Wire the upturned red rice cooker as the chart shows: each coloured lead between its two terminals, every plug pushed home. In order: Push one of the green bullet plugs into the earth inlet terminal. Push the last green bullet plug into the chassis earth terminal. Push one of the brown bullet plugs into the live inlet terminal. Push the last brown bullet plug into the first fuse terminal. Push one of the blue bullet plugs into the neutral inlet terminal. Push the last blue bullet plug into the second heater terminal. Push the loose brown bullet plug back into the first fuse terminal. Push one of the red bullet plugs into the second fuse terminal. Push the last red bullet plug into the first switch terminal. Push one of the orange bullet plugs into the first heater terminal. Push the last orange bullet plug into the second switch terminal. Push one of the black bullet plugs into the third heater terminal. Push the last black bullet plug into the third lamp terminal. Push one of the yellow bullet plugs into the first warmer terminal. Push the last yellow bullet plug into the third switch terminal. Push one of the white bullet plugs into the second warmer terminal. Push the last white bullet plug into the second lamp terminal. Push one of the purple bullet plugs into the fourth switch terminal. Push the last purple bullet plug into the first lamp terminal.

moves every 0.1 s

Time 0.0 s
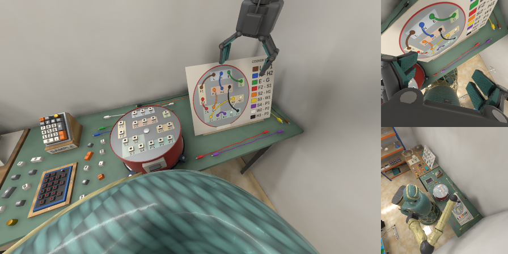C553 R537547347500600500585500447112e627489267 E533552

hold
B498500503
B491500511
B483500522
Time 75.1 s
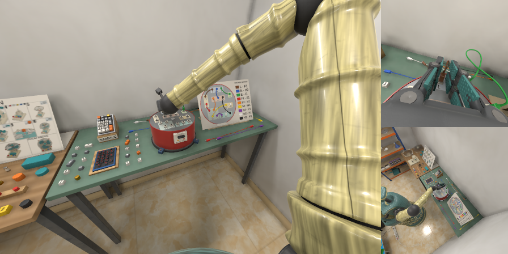C534 R453576422463540584591500540017e564482335 E482534

R504492491500501500500
R508482481500503500500
R509470476500512500500
R506463479500522499500e458462453
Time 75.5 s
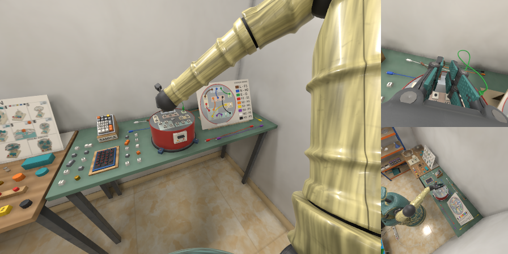C534 R457567415473540588596501529017e563475327 E482534

R494464493500528499500
R481468511500530499523
R472478526499531499500
R466487531500531500500e416517508
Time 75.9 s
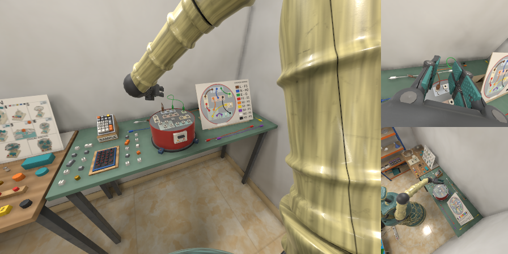C534 R449555420513541590599500486040e534467315 E482534

R463493532501530500500e419531519
R465498533500530500500e422542524
R468502532496528502500e435548529
R471505529492524505500e451551534
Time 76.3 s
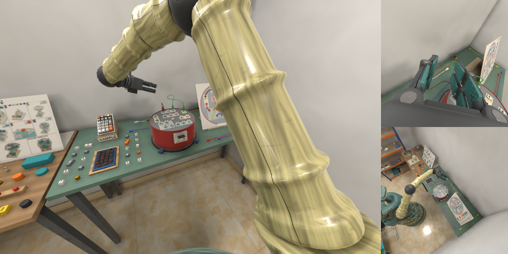C534 R435554434548546575584500446040e503483325 E482534

R477509526489521508500e464552535
R481513524488519511500e470554534
R484517521489519514500e476555532
R486522519491519518500
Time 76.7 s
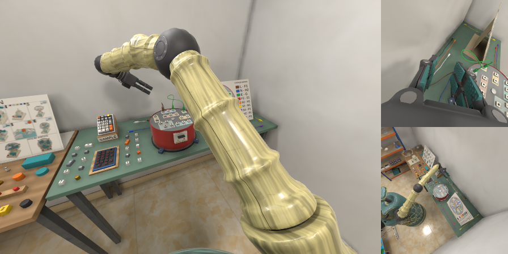C534 R426560443556567549565502424040e489507339 E482534

R490527517495519522500
R493531513499518527500
R496533509499517527500
R499533506496517525500
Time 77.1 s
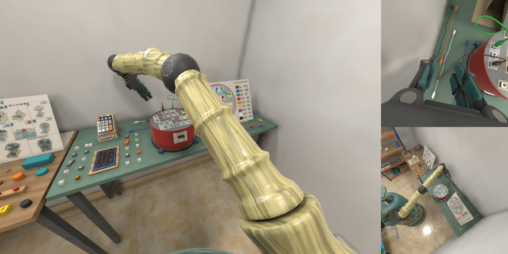C534 R423573448538587531538516409040e490520349 E482534

R498537505493517522500e522518522
R500537503491518520500e521521523
R502537500490519519500e523520521
R502537498491519518500e528516519
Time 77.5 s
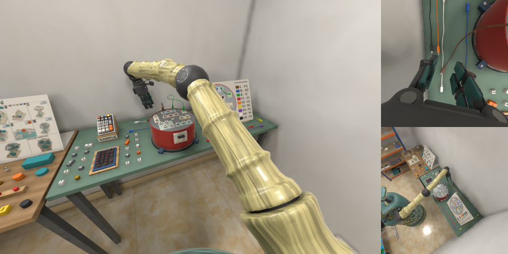C534 R423589449517598511507510401040e499528358 E482534

R501535498493518516500
R502532498493516514500
R501527498495512510500
R501524498497507505500
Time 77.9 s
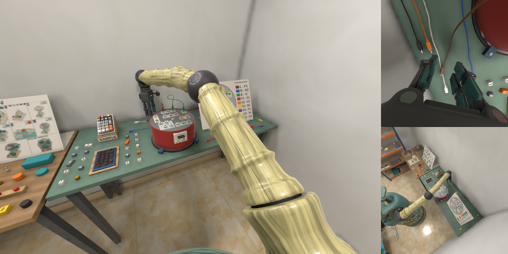C534 R424602449501600500485500401040e508533364 E482534

R500518498499502502500
R500508500
hold
hold
hold
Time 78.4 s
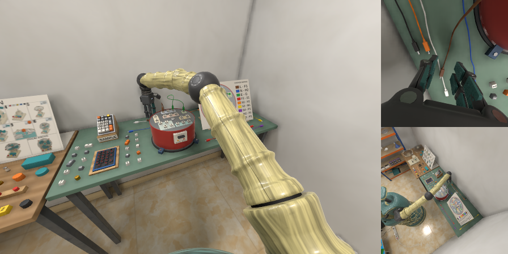C534 R424605449500600500485500401040e510534365 E482534

R500501499
R500503499
R500505500
R500506500
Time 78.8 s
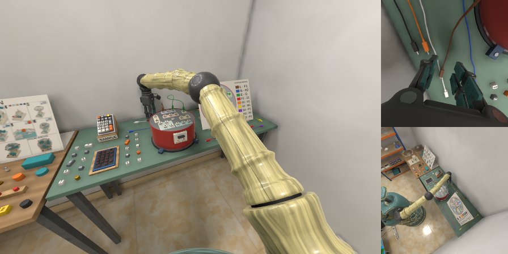C534 R424607449500600500485500401040e510535365 E482534

R499506499
R499505499
R499505500
R500506500e503504502
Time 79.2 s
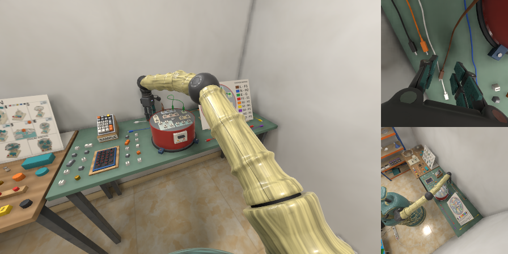C534 R424609448500600500485500401040e509536365 E482534

R500506499e503504502
R500506500e502503501
R499505500e499502500
R499505499e501503501
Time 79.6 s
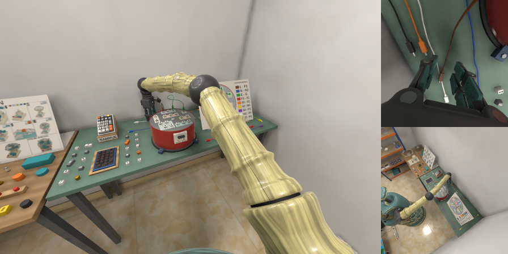C534 R424612448500600500485500401040e510537366 E482534

R500505499e501502501
R500505500e501502500
R499505499501501500481
R499505499
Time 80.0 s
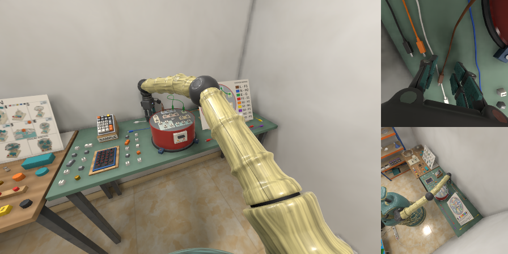C534 R423614448500600500484500401039e510538367 E482534

R500503500500500500500
R500503500
R500503500
R500502500
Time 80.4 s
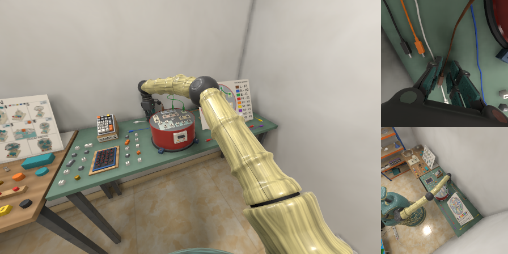C534 R423616448500600500484500401021e510538367 E482534

R500501500500500500488
hold
hold
hold
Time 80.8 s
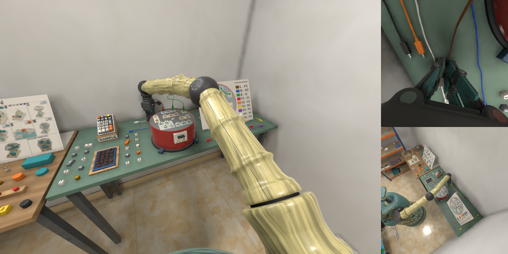C534 R423616448500600500484500401010e510539367 E482534

hold
R500500499500500500497
R500500499500500500507
hold
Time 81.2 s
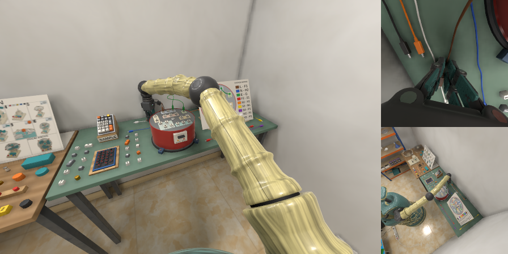C534 R423616448500600500484500401010e510539367 E482534

hold
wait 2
R500484500500499500500
R501468500500496500500
R502456500500486500500
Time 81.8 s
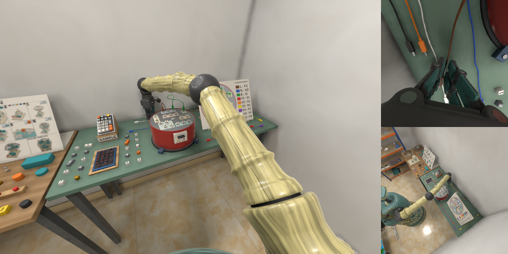C534 R424609448500600500487500401010e510535366 E482534

R503455499500476500500e504487497
R504454499500471500500e505487498
R504454497499471500500e504487495
R503453496499470500500e501486494
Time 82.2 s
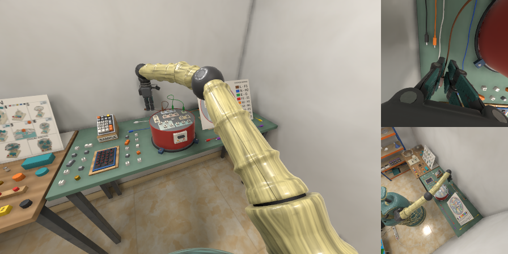C534 R425590448499600500526500404010e512529364 E482534

R503453496500470500500e501486494
R503454495501471500500e502486494
R503455494502471500500
R504455492502471499500
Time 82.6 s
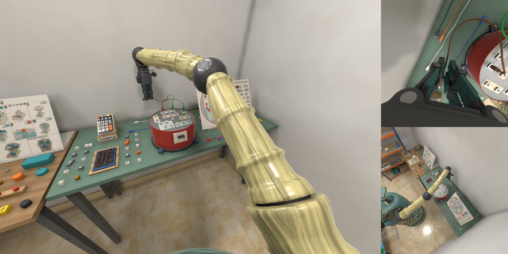C534 R427570445499600502566502424010e514522361 E482534

R505457489503471498500
R505460487507474494500
R505464485512477490500e512468484
R506468481515478490500
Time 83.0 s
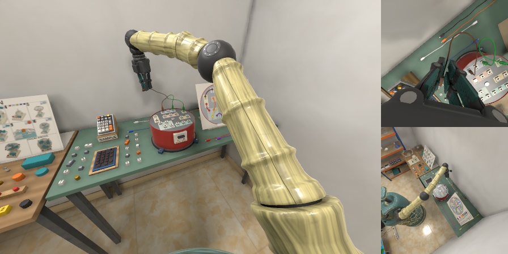C534 R429552440505599513590501456010e518510356 E482534

R509471477517478492500
R513476473518478495500
R514481470518477496500e553462478
R515489469518477498500e557469479
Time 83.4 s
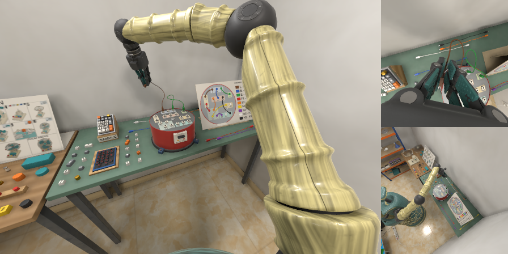C534 R434542429505591542599500489010e536492346 E482534

R516496468518478499500e559475479
R516505468518478501500e560483481
R515514470518477503500e558491485
R512524476518477504500e554500492
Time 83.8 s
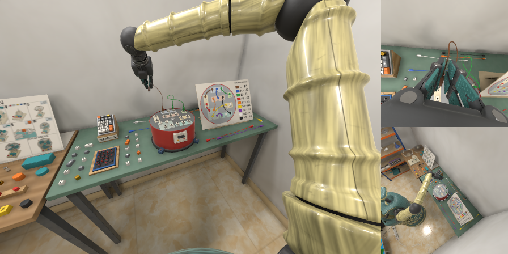C534 R441544416485575565598500522010e562484338 E482534

R508530482517478506500e549508499
R505533488515479507500e543516505
R504533491515479508500e538520508
R503531494513481508500
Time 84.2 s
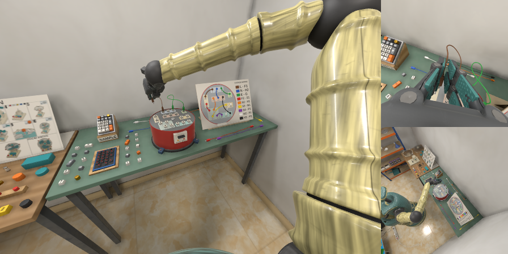C534 R444557410457554572585500552010e580489339 E482534

R502530496511482509500
R501529499508487507500
R501526501504494504500
R499515501502498502500
